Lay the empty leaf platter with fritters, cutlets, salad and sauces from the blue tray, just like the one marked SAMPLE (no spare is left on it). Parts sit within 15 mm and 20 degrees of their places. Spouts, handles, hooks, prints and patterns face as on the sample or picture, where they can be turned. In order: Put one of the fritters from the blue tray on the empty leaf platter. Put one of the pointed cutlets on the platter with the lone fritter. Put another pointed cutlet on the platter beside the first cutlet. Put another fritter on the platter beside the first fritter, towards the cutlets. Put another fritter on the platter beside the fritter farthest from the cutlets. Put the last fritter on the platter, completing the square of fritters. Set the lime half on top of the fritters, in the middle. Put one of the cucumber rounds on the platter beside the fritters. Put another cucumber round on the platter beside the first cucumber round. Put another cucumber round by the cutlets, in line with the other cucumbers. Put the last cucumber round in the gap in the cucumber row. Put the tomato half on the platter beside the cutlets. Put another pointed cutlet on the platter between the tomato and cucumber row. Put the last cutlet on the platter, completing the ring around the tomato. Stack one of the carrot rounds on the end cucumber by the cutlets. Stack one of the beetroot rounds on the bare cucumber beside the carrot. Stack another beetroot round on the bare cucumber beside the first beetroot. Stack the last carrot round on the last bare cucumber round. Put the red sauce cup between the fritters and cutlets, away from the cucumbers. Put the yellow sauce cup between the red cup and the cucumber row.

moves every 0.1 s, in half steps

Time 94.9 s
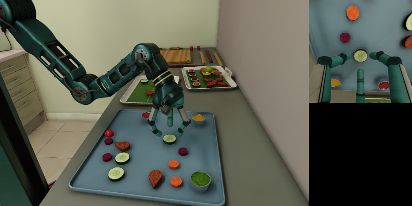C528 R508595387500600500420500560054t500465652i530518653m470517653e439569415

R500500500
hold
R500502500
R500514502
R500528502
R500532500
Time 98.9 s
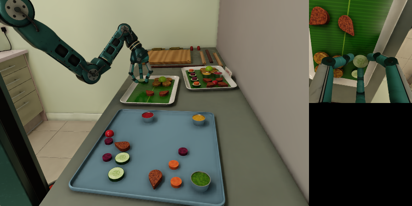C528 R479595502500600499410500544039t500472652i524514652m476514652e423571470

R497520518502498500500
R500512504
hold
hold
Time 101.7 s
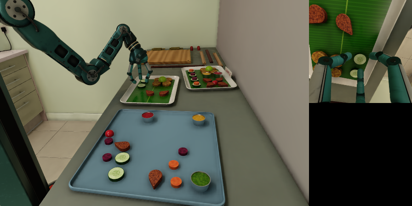C528 R478594499501600501410500544052t500466652i530517653m471517653e422573468

R494486380498508502500
R491494372498508500500
R491500372498510500500
R492500374500512500500
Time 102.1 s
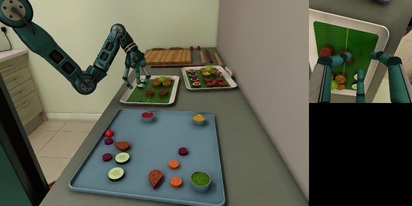C528 R476592473500600500413500549053t500465653i530517653m470517653e420579455

R494502374498512500500
R494500374498514500500
R493500372498518502500
R493500372500520502500
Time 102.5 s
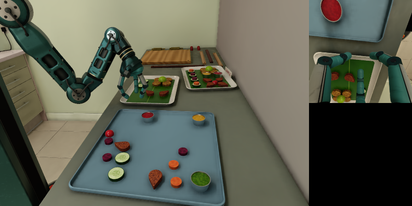C528 R475592447500600501419500558053t500465653i530517653m470517653e418582443

R494500374498520500500
R492500374498522500500
R492500374498522500500
R494500374498522500500
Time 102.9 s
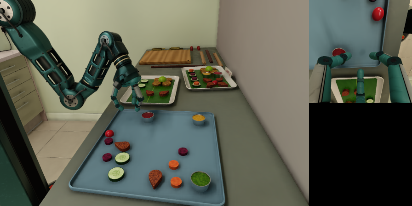C528 R473592421500600501429499570053t500465653i530517653m470517653e417583433

R494500374498522500500
R493500372498524500500
R493500372498524498500
R494500374498524498500
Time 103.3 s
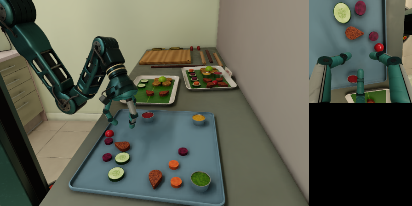C528 R472592394500600501441499581053t500465653i530517653m470517653e419582422

R494500374498524500500
R494500374498522500500
R494502378498522500500
R492504384498520500500
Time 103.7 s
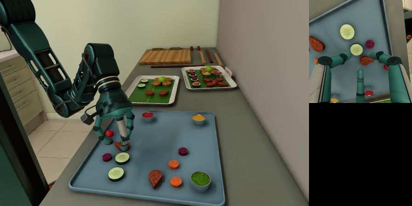C528 R471592368500600501455499589053t500465653i530517653m470517653e421578410

R494508404498518500500
R497512426498514500500
R499516456
R501514478498504498500
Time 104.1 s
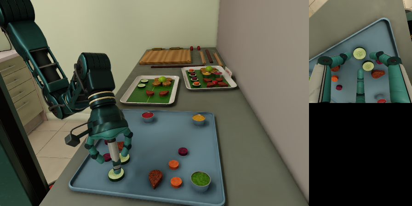C528 R470594352499600500464499593053t500465653i530517653m470517653e423575403

R500508494
hold
R500500500500500500500
hold
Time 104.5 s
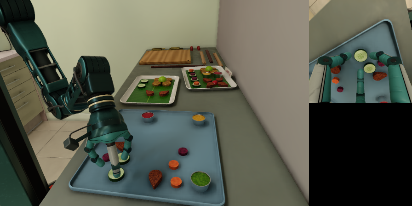C528 R470595351500600500465500594053t500465653i530517653m470517653e422575403

hold
R500516502
R500528502
R498534502
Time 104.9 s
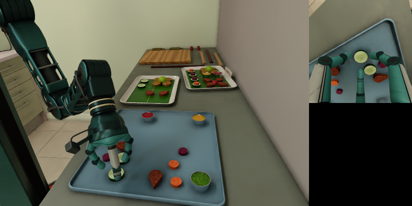C528 R470598351500600500465500594053t500465653i530517653m470517653e421576404

R500528500
R500522500
R500514500t500503500i497498500m504498500
R500508500t500505500i495497500m505497500
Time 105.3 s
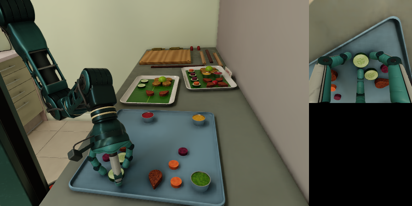C528 R470603351500600500465500594052t500466652i530517653m471517653e419577405

Rt500505500m505497500
Rt500505500i495497500m505497500
Rt500505500i495497500m505497500
Rt500505500i498499500m503499500
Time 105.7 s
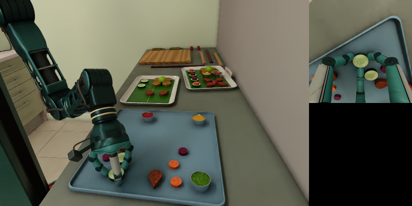C528 R470603352500600500465500594041t500472653i525515653m475514653e419577405

R500502500t500502499i496498498m505497498
Rt500505497i492495496m509495496
hold
R500492500t500505498
R500480502
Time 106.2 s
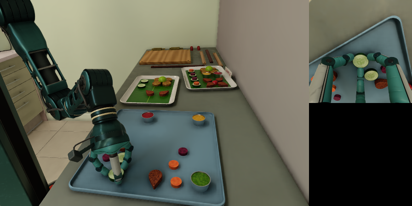C528 R470603352500600500465500594039t500472652i524514652m476514652e419577405

R501460512500498500500i493496498
R500446530500494500500
R501450568500484500500
R503466604500476500500
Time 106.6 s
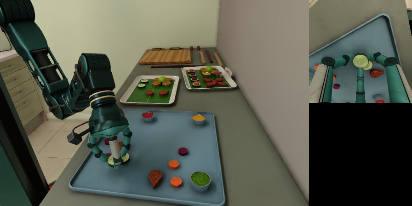C528 R470594358500600500460500592039t500472652i524514652m476514652e421577406

R502484626500472502500
R503494632500470502500
R503500634502468502500
R503502634502468500500
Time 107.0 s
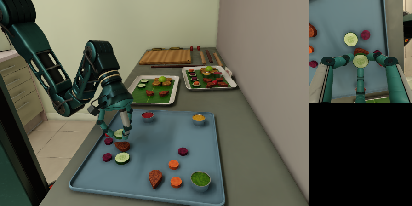C528 R470591385500600499442501581039t500472652i524514652m476514652e418581418

R503502634502470500500
R503502634502470500500
R503500636502470500500
R503500636502470502500
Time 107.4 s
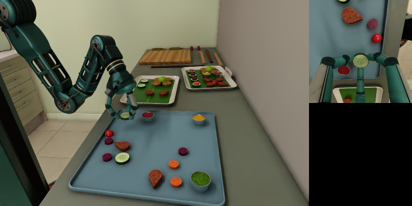C528 R471592412500600499426501567039t500472652i524514652m476514652e415584429

R503500634502468502500
R503502632502468500500
R503502634502470500500
R503502634502470500500
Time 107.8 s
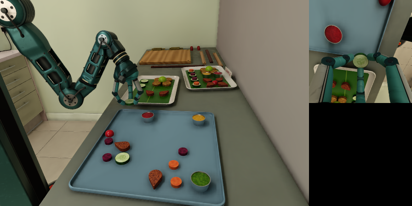C528 R471592440500600499413500549039t500472652i524514652m476514652e414584439

R503504630502470500500
R504508622502472500500
R503516600502478500500
R503522576502484500500
